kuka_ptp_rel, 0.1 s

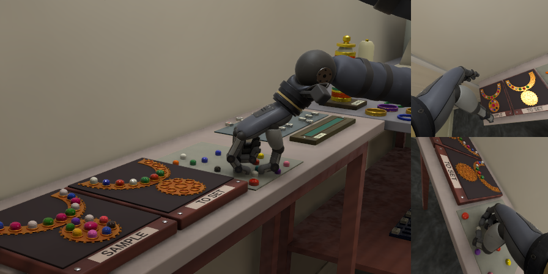R joints 29 58 -34 114 55 -64 15, 514 -262 1, 0 0 -100, 91 42 0, 4, tips 18 33 106, 18 61 108, 6 43 74, -10 40 66, -22 39 59. L joints 108 11 -70 71 67 -99 55, 611 11 365, 0 0 -100, -100 0 0, 96, tips 15 12 123, 21 -106 124, 4 -106 125, -13 -107 122, -28 -104 102. Torso joints 666. Camera 264 829 360, 29 -92 -25, -95 -31 4

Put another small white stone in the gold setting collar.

R: GRIP(0.7)
R: SET_index({index_x 0.7, index_y -3.3, index_z 0.1})
